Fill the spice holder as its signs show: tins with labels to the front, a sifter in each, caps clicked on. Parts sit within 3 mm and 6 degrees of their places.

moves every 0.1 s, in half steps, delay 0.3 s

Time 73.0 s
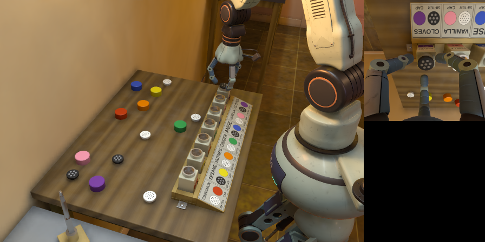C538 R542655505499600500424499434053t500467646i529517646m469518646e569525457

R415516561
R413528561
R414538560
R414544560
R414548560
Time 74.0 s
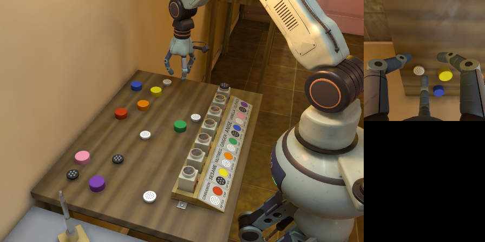C538 R499665535500600500425500434055t500465646i531518646m469518646e545553480

R484504511
hold
R500500500
hold
R500504500t500505500i496498500m503498500
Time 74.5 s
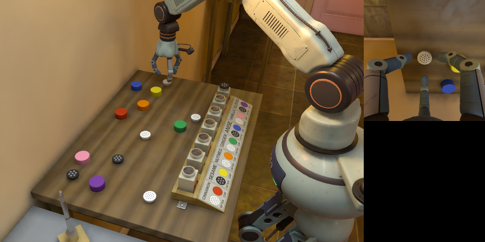C538 R491669540500600500425500434055t500465646i531518646m469518646e540562484

R502514501
R502524501t500505500i496498500m503498500
R500530500t500505500i496498500m503498500
R500530500t500505500i496498500m503498500
R500524500t500505500i496498500m503498500
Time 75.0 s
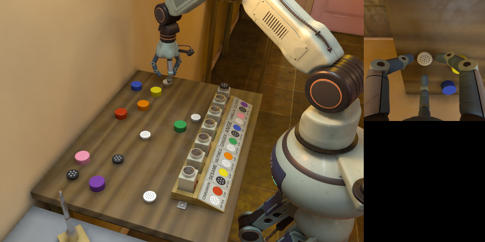C538 R491672540500600500425500434047t500470646i527516646m472516646e540563485

R500514500t500505500i496498500m503498500
R500506500t500505500i496498500m503498500
Rt500505500i496498500m503498500
Rt500505500i496498500m503498500
Rt500499500i501500500m501500501
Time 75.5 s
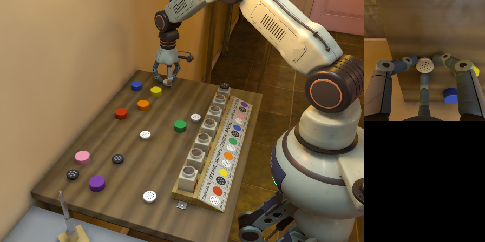C538 R491677540500600500425500434035t500477646i522513646m476514646e539566486

Rt500505497i493495496m507496497
Rt500512494i485491492m515492493
Rt500517492i480488489m520489490
Rm519489491
Rt500515493
R506490494
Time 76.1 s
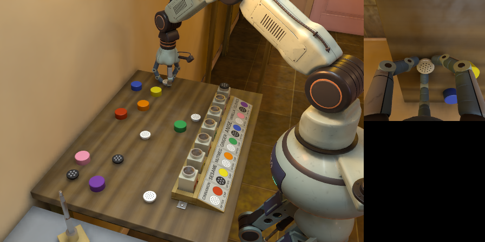C538 R491677540500600500425500434029t500480646i520512646m478512646e539566486

R515480483m518489490
R530470462
R548466441
R561462427
R566462423
